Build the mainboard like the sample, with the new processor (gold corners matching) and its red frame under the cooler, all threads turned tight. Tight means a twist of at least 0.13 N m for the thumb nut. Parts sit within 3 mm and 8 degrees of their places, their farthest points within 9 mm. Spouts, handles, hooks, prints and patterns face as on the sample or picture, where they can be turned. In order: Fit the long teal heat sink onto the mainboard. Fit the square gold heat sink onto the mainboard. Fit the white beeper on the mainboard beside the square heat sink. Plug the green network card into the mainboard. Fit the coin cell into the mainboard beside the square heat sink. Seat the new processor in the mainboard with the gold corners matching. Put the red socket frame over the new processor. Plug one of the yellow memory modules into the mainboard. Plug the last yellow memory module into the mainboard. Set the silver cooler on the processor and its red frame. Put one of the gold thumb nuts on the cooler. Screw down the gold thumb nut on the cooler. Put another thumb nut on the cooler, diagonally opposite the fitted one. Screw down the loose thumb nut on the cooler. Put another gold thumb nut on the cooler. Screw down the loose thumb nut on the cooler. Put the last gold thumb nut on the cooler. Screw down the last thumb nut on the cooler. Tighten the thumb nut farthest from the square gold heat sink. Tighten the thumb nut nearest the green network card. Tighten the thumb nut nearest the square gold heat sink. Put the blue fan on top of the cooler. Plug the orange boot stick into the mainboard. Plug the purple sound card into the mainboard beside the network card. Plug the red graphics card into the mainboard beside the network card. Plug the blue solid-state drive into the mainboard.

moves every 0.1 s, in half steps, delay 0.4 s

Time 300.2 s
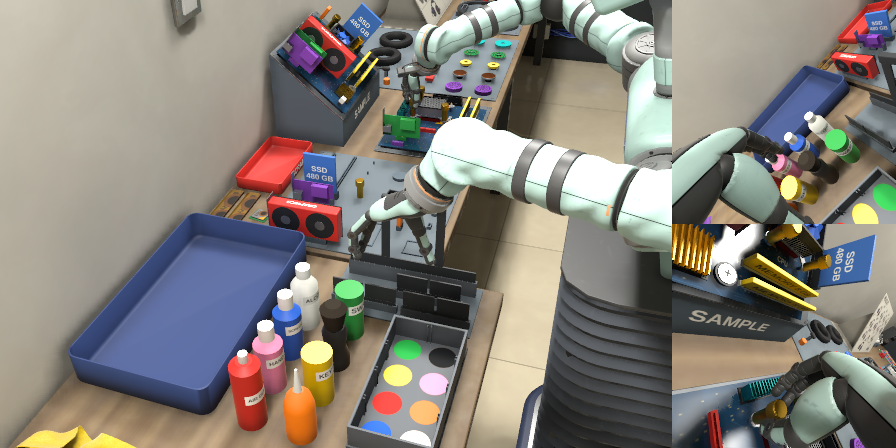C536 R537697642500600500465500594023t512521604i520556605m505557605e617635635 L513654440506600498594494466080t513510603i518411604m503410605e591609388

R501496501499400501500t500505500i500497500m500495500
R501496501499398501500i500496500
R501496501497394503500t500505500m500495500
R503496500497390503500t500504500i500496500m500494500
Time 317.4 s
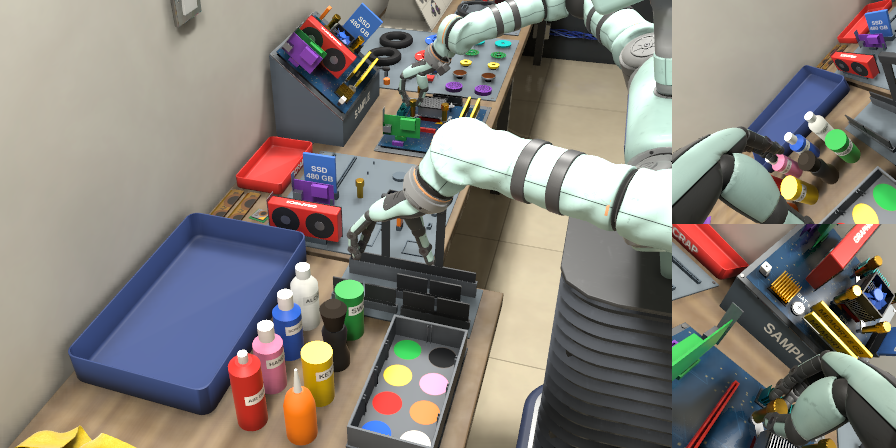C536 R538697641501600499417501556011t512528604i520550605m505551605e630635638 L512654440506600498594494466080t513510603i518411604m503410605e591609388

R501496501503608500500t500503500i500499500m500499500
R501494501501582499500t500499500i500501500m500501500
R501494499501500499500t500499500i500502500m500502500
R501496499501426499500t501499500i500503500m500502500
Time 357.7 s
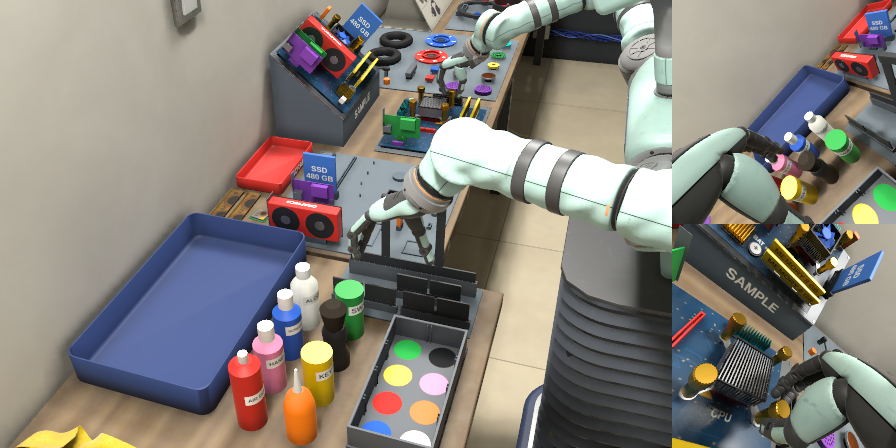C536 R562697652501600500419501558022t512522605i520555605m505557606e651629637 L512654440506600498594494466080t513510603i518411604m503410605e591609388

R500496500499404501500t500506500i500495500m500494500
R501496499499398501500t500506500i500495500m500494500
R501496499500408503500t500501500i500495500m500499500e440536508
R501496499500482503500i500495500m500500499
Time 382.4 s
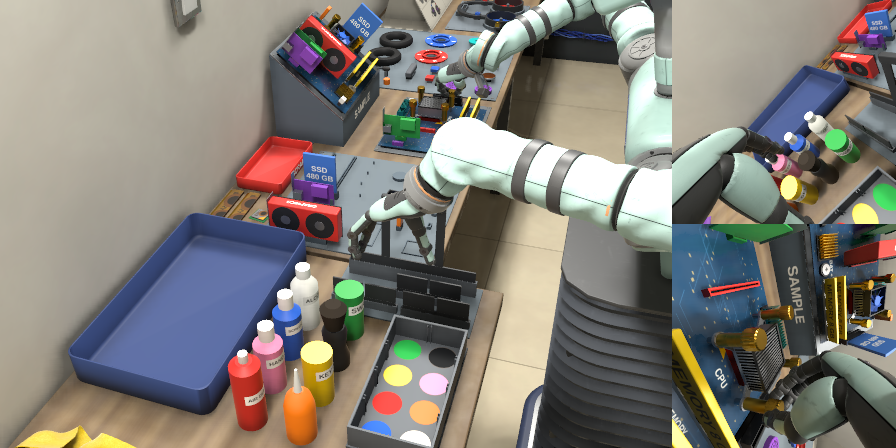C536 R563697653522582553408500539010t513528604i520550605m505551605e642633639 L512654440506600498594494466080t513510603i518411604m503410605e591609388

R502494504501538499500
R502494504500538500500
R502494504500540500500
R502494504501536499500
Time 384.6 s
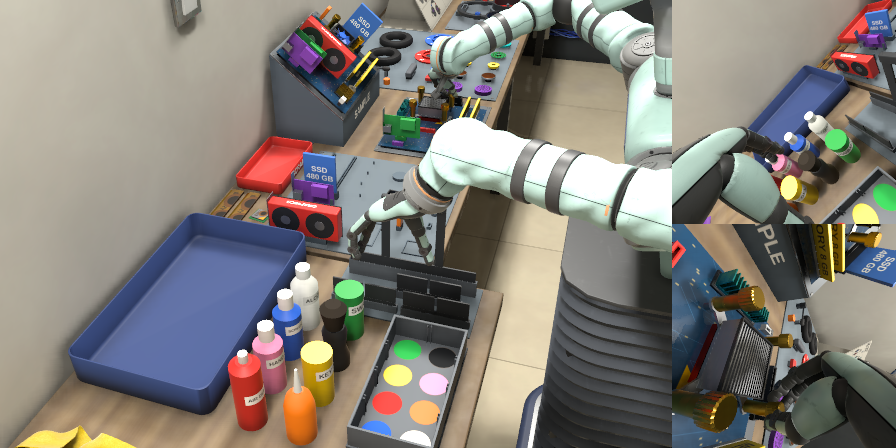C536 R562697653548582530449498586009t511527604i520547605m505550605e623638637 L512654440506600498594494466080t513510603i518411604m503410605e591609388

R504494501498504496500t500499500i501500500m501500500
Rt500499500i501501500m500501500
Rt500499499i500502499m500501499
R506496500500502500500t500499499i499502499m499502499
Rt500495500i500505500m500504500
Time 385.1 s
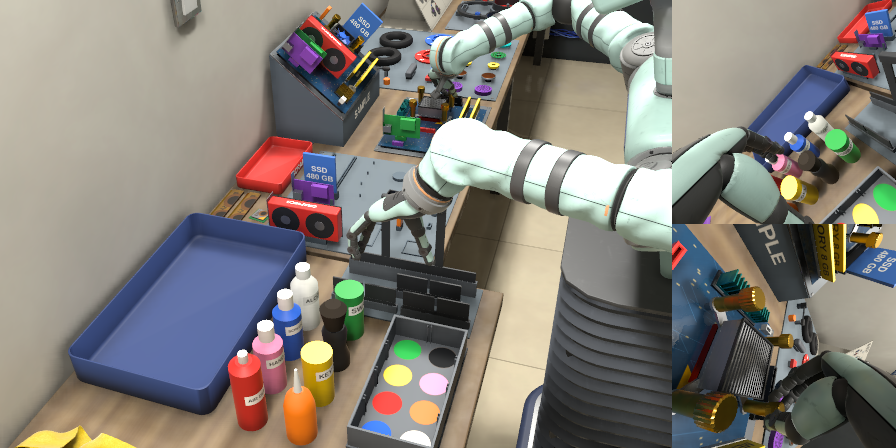C536 R562697653549582529450499586010t511527605i520548605m505551605e622638636 L512655440506600498594494466080t513510603i518411604m503410605e591609388

Rt501493500i500509500m500509500
Rt501495500i499509500m500506500
Rt501498500i499505500m500502500
hold
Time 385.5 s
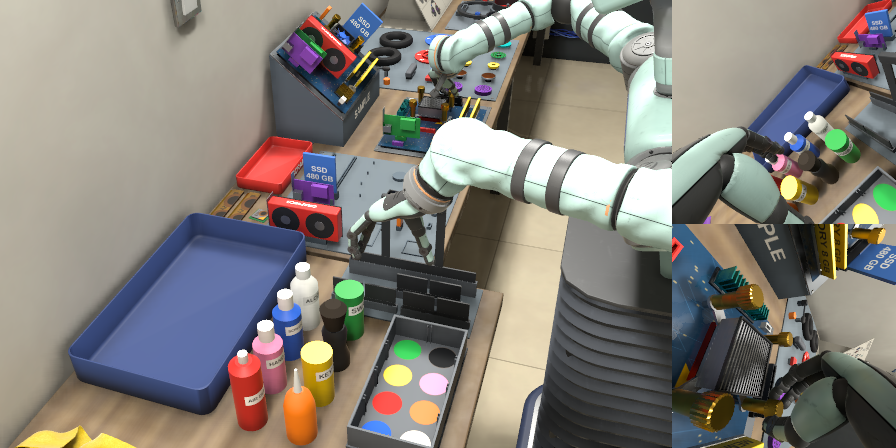C536 R562697653550582528451500587016t511524604i521551605m505554605e622638636 L512654440506600498594494466080t513510603i518411604m503410605e591609388

Rt501501500i500499500
R503494500
R503480500
R500466500
R500462500499496501500
R499462501499490501500
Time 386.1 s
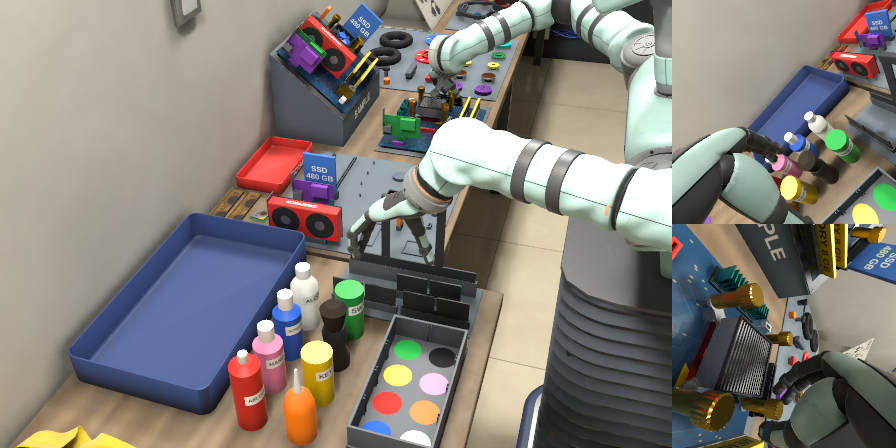C536 R562697653550582528451500587027t512519604i520559605m505559605e622638636 L512654440506600498594494466080t513510603i518411604m503410605e591609388

R493464502497480503500
R488468505495474506500
R485474505493470505500
R485478505495466506500
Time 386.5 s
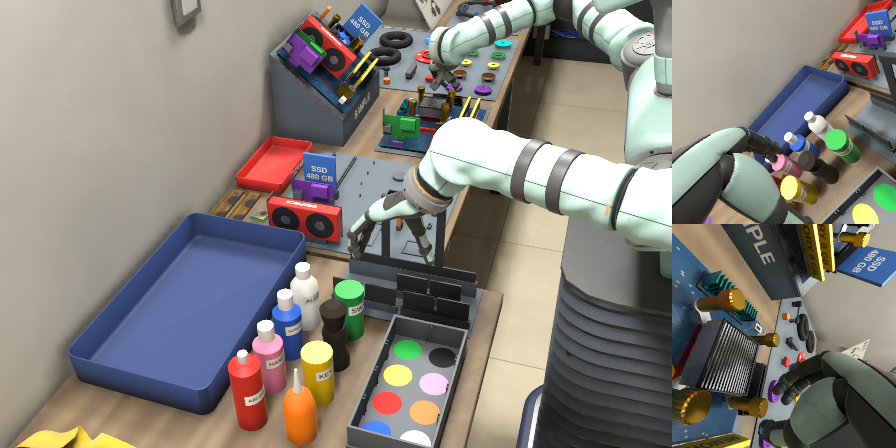C536 R562691653550582528450500587026t513520604i520559605m505559605e623636636 L512654440506600498594494466080t513510603i518411604m503410605e591609388

R485478505498464506500
R485476505498464506500
R485476505497466503500
R485478505500466503500
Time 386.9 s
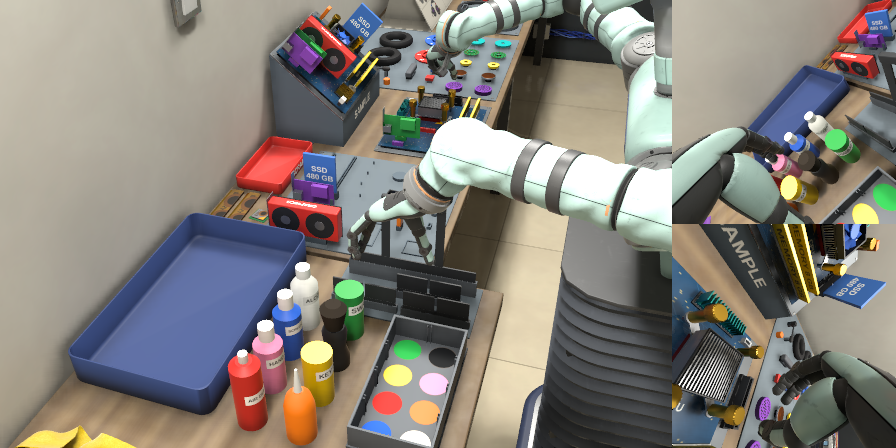C536 R559685654541584534435501576026t513520604i520559605m505559605e628633637 L512654440506600498594494466080t513510603i518411604m503410605e591609388

R483478504500464503500
R485480505501464501500
R483484507504466501500
R483488507506466500500
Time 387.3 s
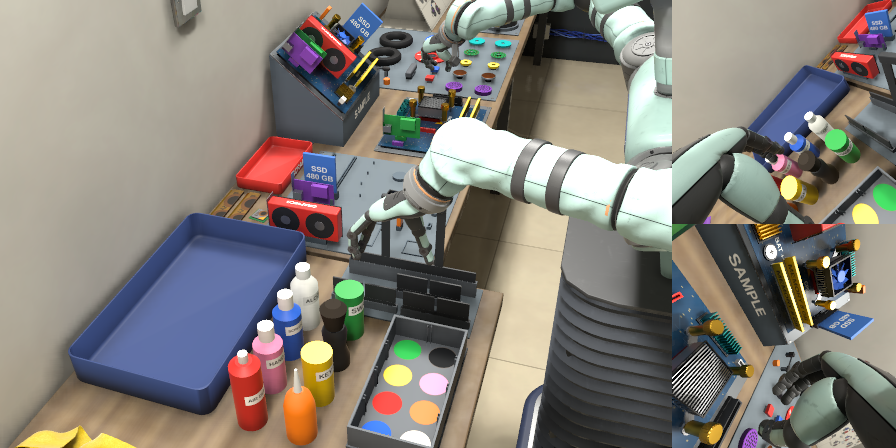C536 R555681656528586542417501556026t513520604i520559605m505559605e635632638 L512654440506600498594494466080t513510603i518411604m503410605e591609388

R485492505506466500500
R485500505507468498500
R486510504507472498500
R489522504506476500500
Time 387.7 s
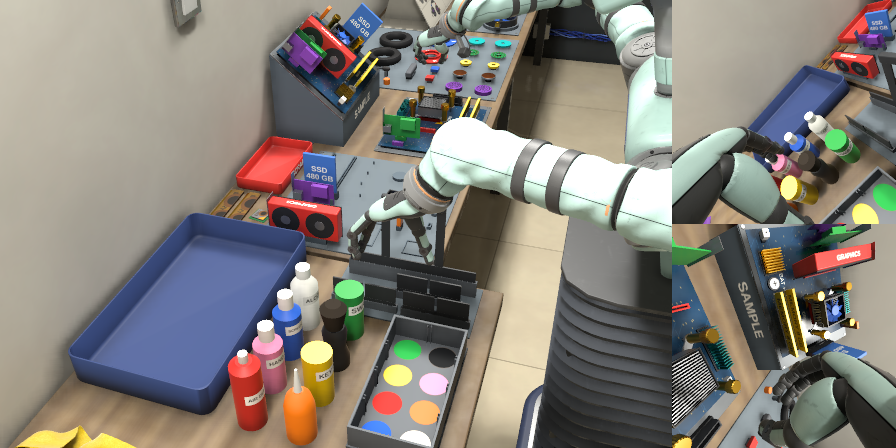C536 R550677657515586549405499532026t513520604i520559605m505559605e639631638 L512654440506600498594494466080t513510603i518411604m503410605e591609388

R493540502504484498500
R497556500503490500500
R500562500
R503560500
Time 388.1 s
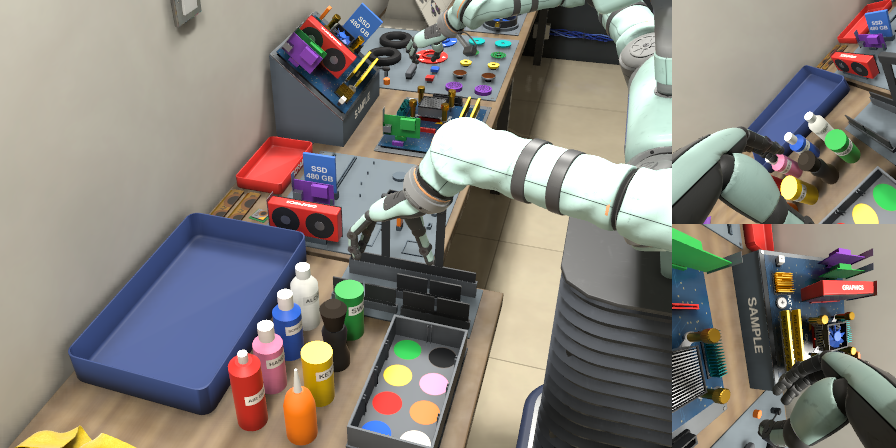C536 R546678659504583556400499508026t513520604i520559605m505559605e640631638 L512654440506600498594494466080t513510603i518411604m503410605e591609388

R504546498
R503530497
R501512499e487502499
hold
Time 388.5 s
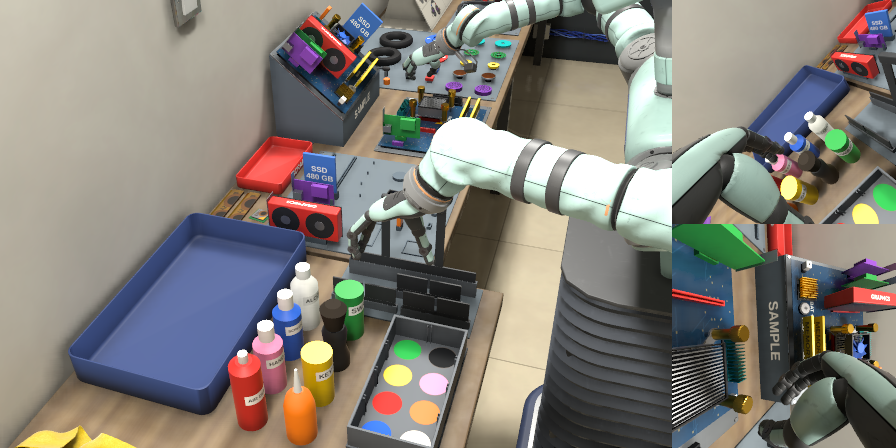C536 R544689659499582558400500499026t513520604i520559605m505559605e639635639 L512654440506600498594494466080t513510603i518411604m503410605e591609388

hold
Rt500501500i500499500m500498500
Rt500504500i500496500m500495500
hold
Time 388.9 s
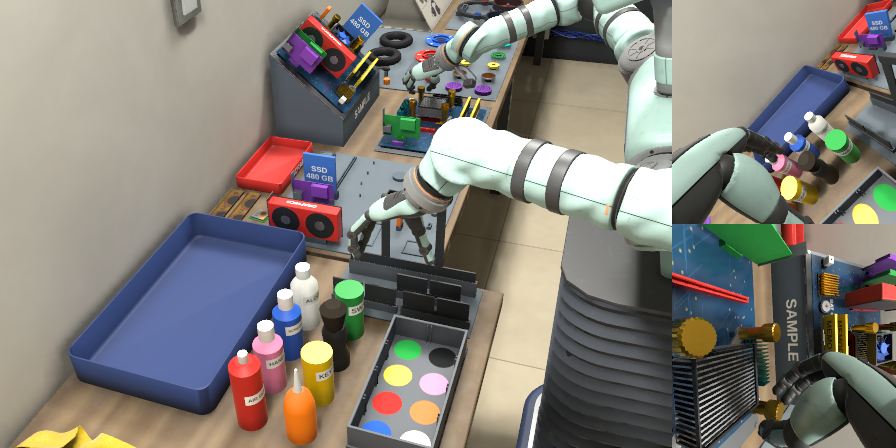C536 R544697659499582558400500499026t513520604i520559605m505559605e638638639 L512654440506600498594494466080t513510603i518411604m503410605e591609388

Rt500504500i500496500m500495500
Rt500503500i500496500m500495500
Rt500503500m500495500
Rt500498500i500496500m500495500
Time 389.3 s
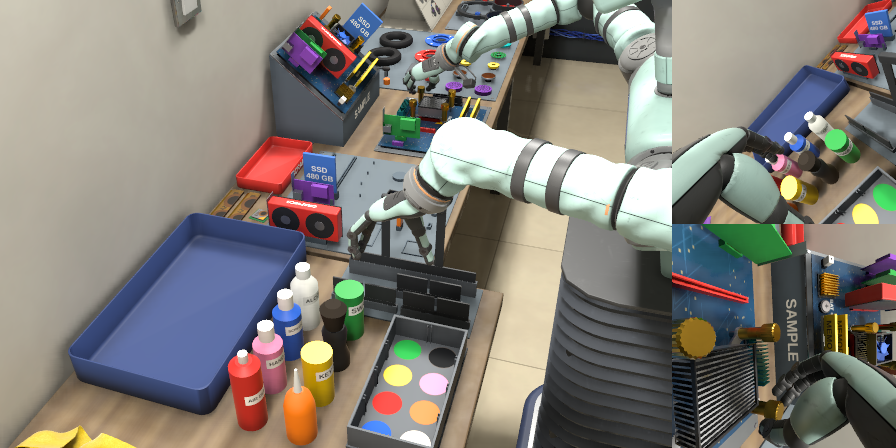C536 R544697659499582557400500499022t513522604i520557605m505556605e638638639 L512654440506600498594494466080t513510603i518411604m503410605e591609388

Ri500496500m500500499
Ri500496500m500500499
Ri500496500
Rt500505499i499499499m500497499
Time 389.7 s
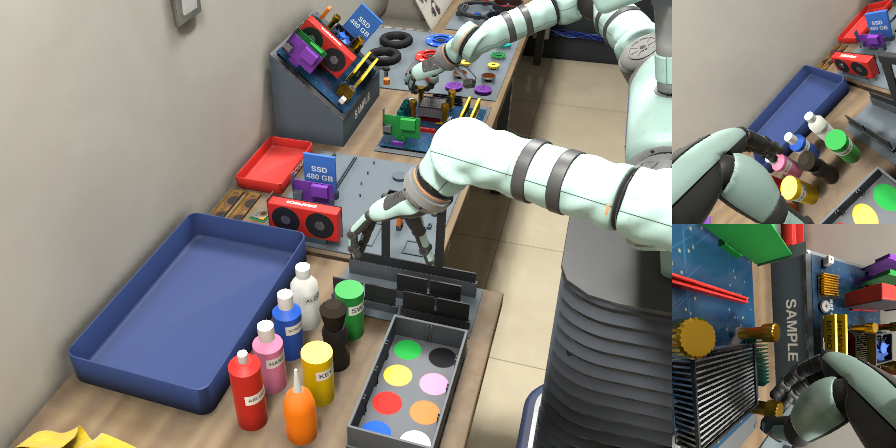C536 R544697659499582558400500499015t513524604i520552605m505551606e638638639 L512654440506600498594494466080t513510603i518411604m503410605e591609388

Rt501510498i499497498m500494498
Rt501512497i499496498m500493498
Rt500508498i499496499m500495498
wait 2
Rt501511497i499495498m499493497
R503498500500502500500t502521492i498490496m499488494
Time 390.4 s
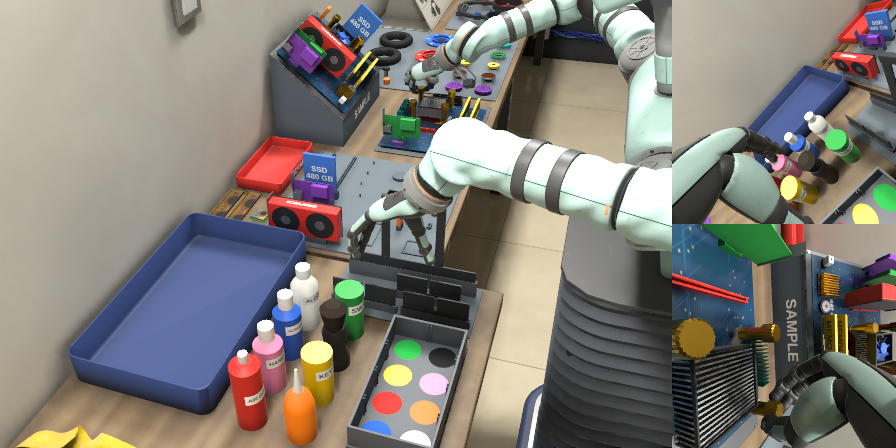C536 R544697659499582557400500499012t513525604i520550605m506550605e638638639 L512654440506600498594494466080t513510603i518411604m503410605e591609388

R501498501500516500500t504531485i497485493m499483491
R500496500500530500500
R499496501500536500500t503530485i498484493m500483491
R497496503501538501500t504533482i498482492m503482490
R499496501501538501500t505537478i496480490m503481488
R499498501501538499500t506541474i494480490m501479487
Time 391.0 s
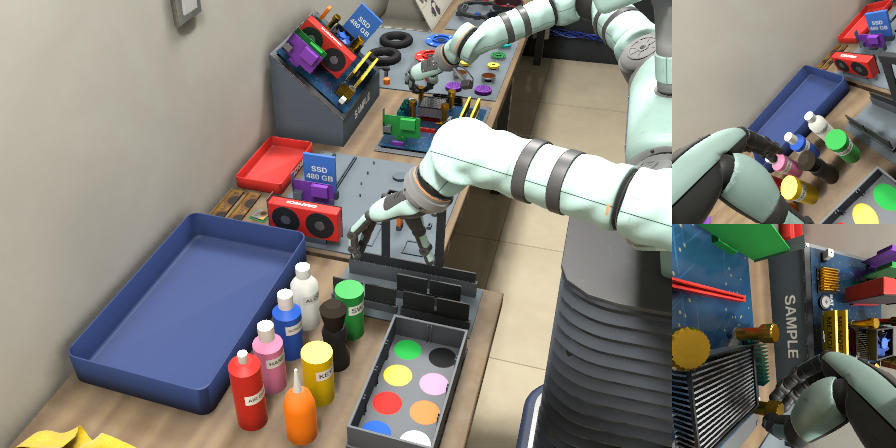C536 R544697659504582557400500508010t513527603i519549604m503549605e637638639 L512654440506600498594494466080t513510603i518411604m503410605e591609388

R499498501501538499500i495479489
R500498500500538500500t506541473
R500498500500538500500t507541473m499478486
R500498500500534500500
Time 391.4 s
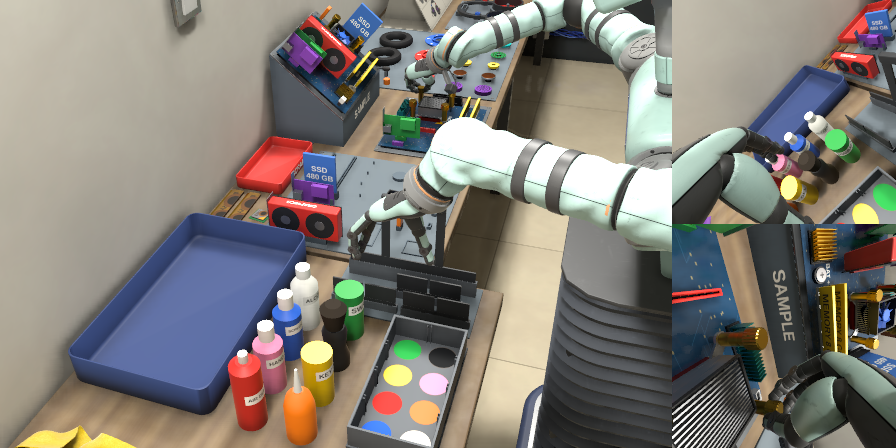C536 R544697659520582554406499535009t513527604i520548604m503548605e630641638 L512654440506600498594494466080t513510603i518411604m503410605e591609388

R500496500501522499500
hold
R504496498t508540475i495483491m499479487
Rt507534481i495486493m499482489
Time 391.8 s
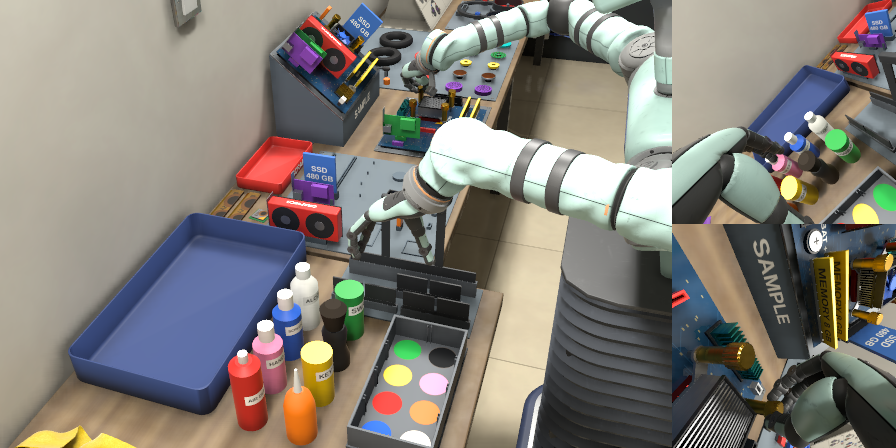C536 R544697660534582546420500560009t511527604i521547604m505549605e621644636 L512654440506600498594494466080t513510603i518411604m503410605e591609388

R504496498499498499500t504524490i497490496m500487493
R504496498500484500500t501509498i501495499m500495498
R507496498500470500500t499500500i503499500m499500500
R507498495500464500500t499499500i501500500m499501500
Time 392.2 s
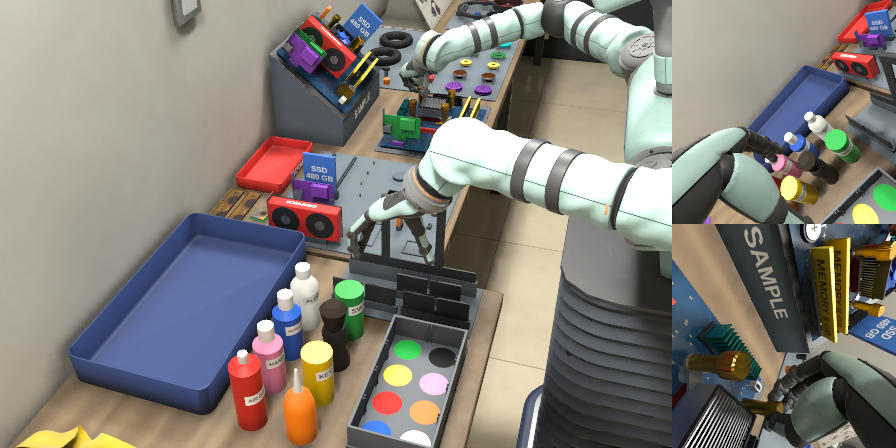C536 R544697660537582544424499565009t511527604i520547604m505549605e618645635 L512654440506600498594494466080t513510603i518411604m503410605e591609388

R505498497500462500500t499499499i501500499m499501499
R505498497499462499500t499498499i501500499m500501499
R507498498499462499500t500495499i501505499m500505499
R506496500500460500500t500495500i499509500m500508500
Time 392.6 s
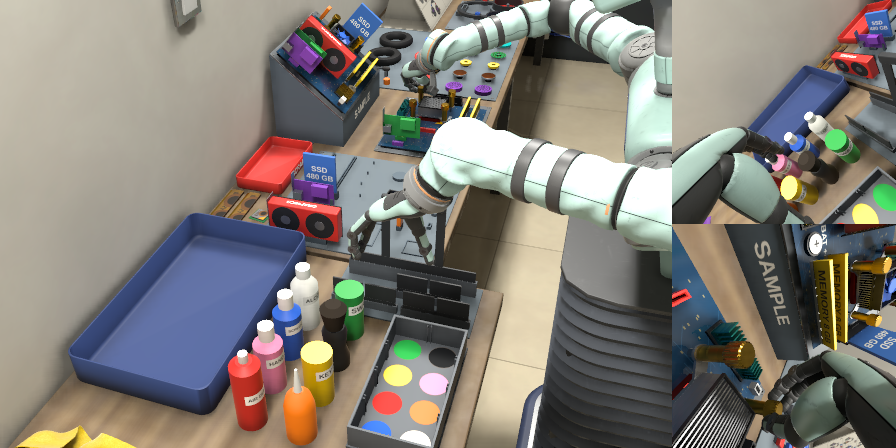C536 R544697659530582549415499553013t512525604i521550605m505550606e622644636 L512654440506600498594494466080t513510603i518411604m503410605e591609388

R506496500500462500500t501497501i498509501
R504498498500462500500i498504501m500503500
R504498498499466501500t501501501
R504496498499478501500m501499500
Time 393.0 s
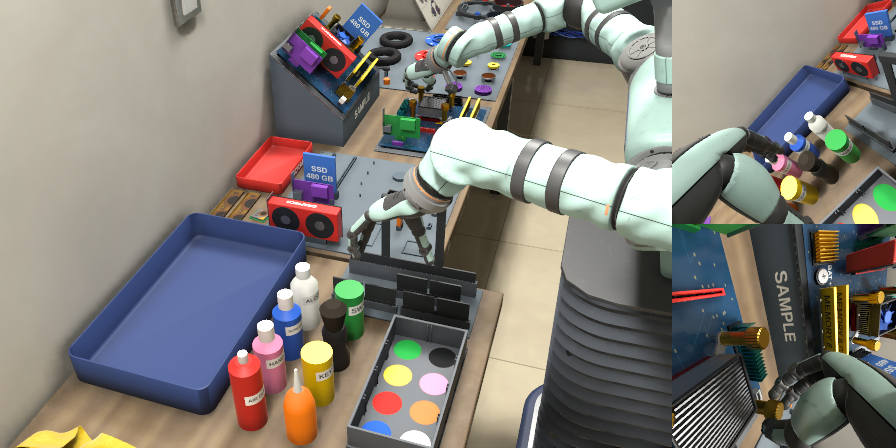C536 R544697659516582556404500527019t511522603i522552604m505554605e630642638 L512654440506600498594494466080t513510603i518411604m503410605e591609388

hold
hold
Rt500503500i500498500m500498500
Rt500506500i500496500m500495500
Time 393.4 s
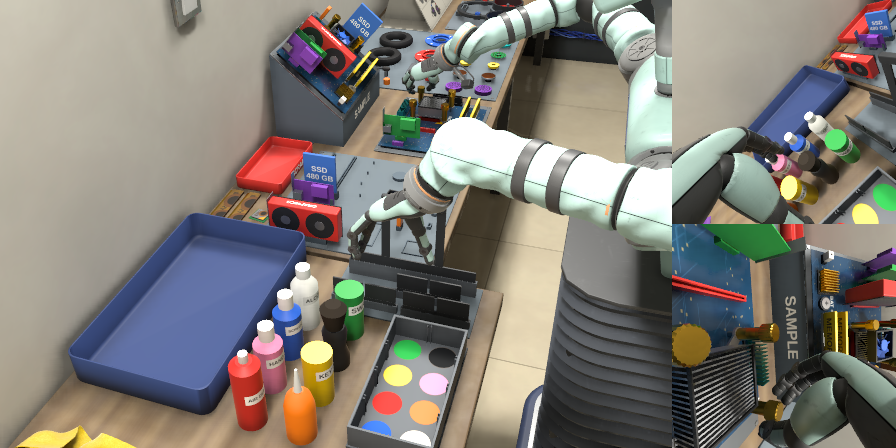C536 R544697659501582558400500501026t512520604i520558605m505559605e637639639 L512654440506600498594494466080t513510603i518411604m503410605e591609388

Ri500496500
Rt500505500i500496500m500495500
Rt500500499i500496500m500495500
Ri500496500m500495500
Rt500499500i500496500m499500500
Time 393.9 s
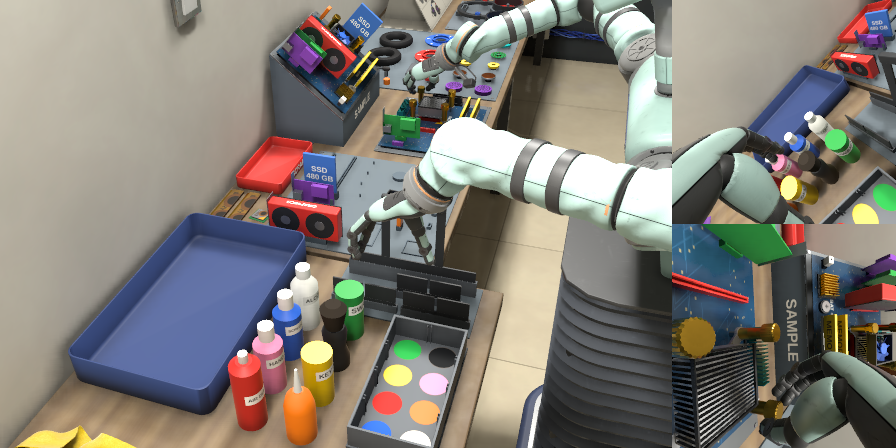C536 R544697659499582558400500499021t512523605i520556605m506556605e638639639 L512654440506600498594494466080t513510603i518411604m503410605e591609388

Ri500495500m500501500
Ri500498500m500499499
Rt502517495i498493497m500490496
Rt503528488i497487494m499485493
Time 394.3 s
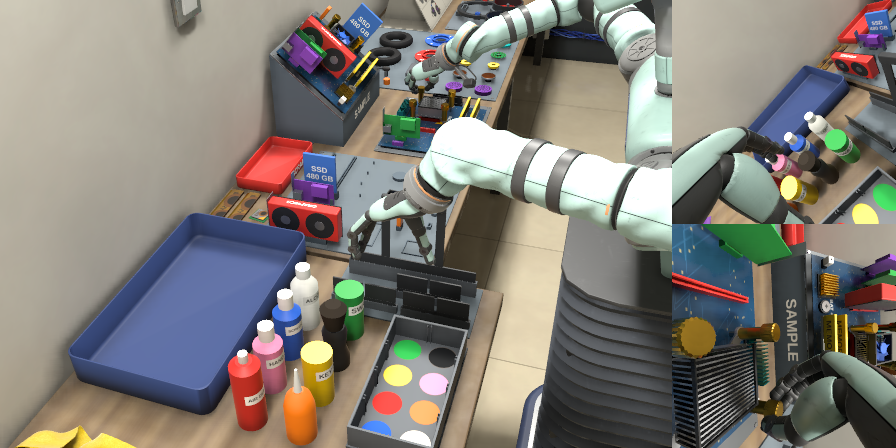C536 R544697659499582558400500499015t512524604i520552605m506551606e638639639 L512654440506600498594494466080t513510603i518411604m503410605e591609388

Rt503524490i498489495m499487494
R503498500500504500500t503527487i498487494m499486493e490496499
R500498500500516500500t504531485i497485493m499484492
R499496499500530500500t504531484i496484493m498483491
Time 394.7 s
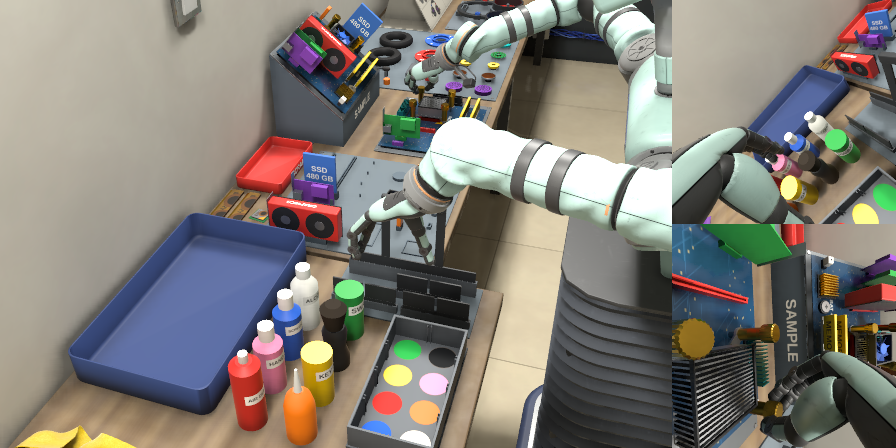C536 R544697659499582558400500499013t513525605i520549605m506551605e638639639 L512654440506600498594494466080t513510603i518411604m503410605e591609388

R499496499500536500500t505533482i496484492m498482490
R499496501500538500500t507537478i497482491m498480488
R500496503501538501500t508541474i497480490m497478487
R500496503503538500500t509541473i497480490
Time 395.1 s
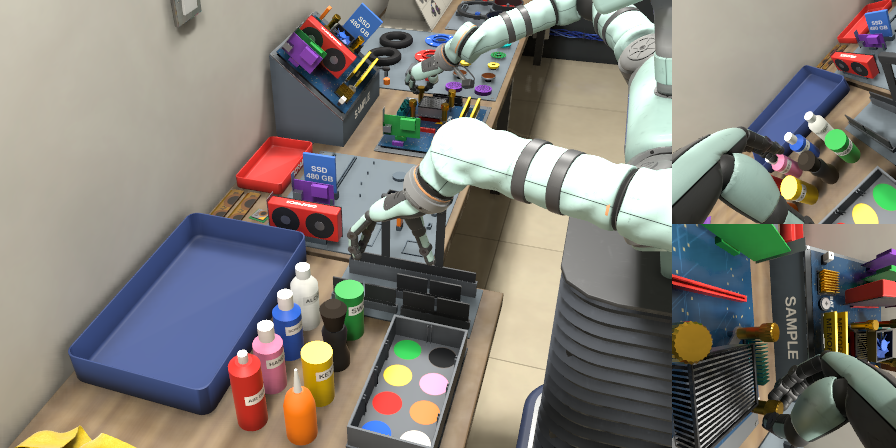C536 R544697659503582557400500505010t513527604i521548605m506550605e637638639 L512654440506600498594494466080t513510603i518411604m503410605e591609388

R500496503501538499500
R500496503500538500500i495482491m498477486
R500496503500538500500
R500496503501536499500
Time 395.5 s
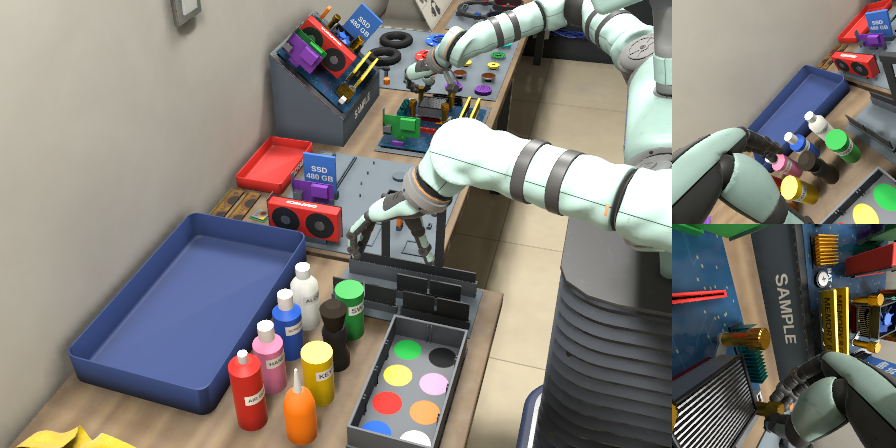C536 R544697659518582554405500532010t511527604i519548604m505550605e630641638 L512654440506600498594494466080t513510603i518411604m503410605e591609388

R501496501501522499500
hold
Rt511541472
hold
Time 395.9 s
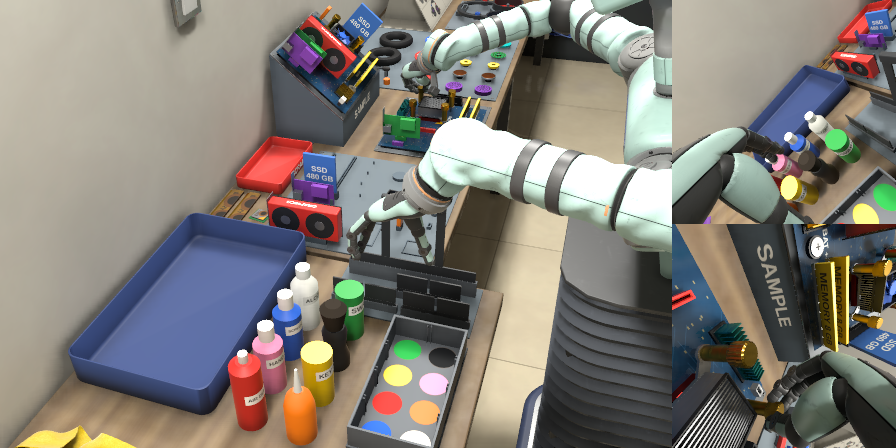C536 R544697659533582547418500557009t510527604i521546604m506550605e621644636 L512654440506600498594494466080t513510603i518411604m503410605e591609388

R503496500500500500500
hold
hold
hold
R503496500500500500500
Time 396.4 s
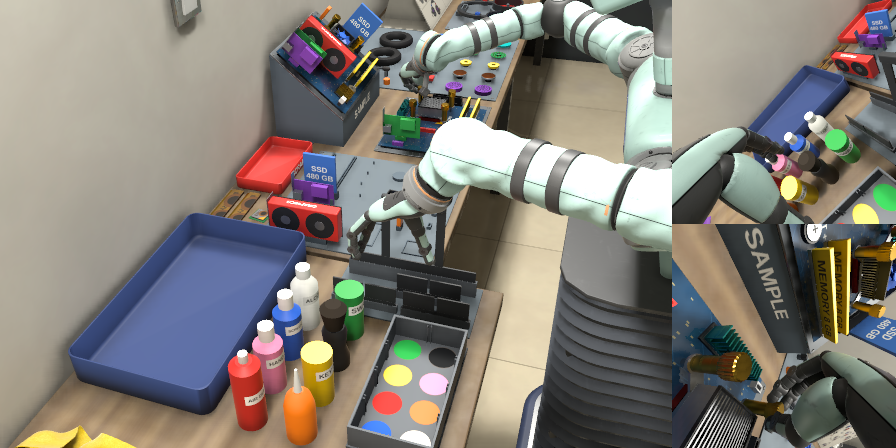C536 R544697659537582544424499565009t510527604i521545604m506550605e618645635 L512654440506600498594494466080t513510603i518411604m503410605e591609388

Rt512542472
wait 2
R503496500500498500500t512541473i495484492m498478486
R504496498500486497500t506522492i497492497m499489495
R507496498500472497500t499500500i501500500m500499500
R507496498500466500500t499499500i501500500m500501500
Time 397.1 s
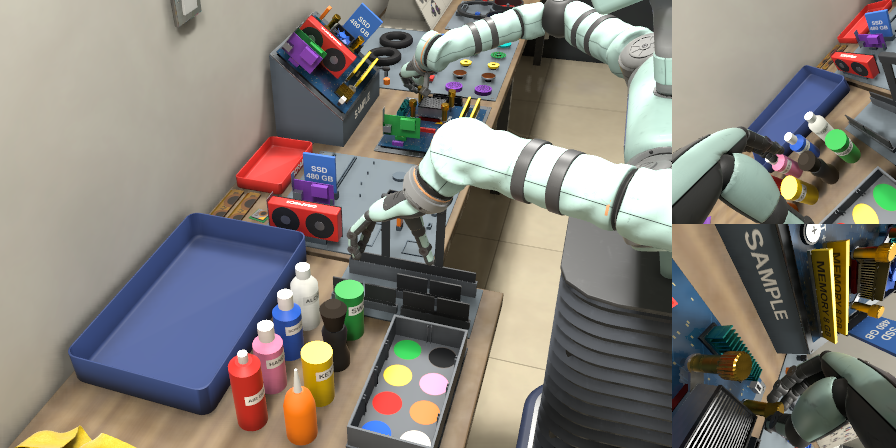C536 R544697659536582544424499564009t510527604i521545604m506550605e618645636 L512654440506600498594494466080t513510603i518411604m503410605e591609388

R508498499500464500500t499499499i500501499m500501499
R507498498500462500500t500499499i500501499m500502499
R507498498500462500500t500498499i500502499m500503499
R506498500500462500500t501494500i500508500m500508500
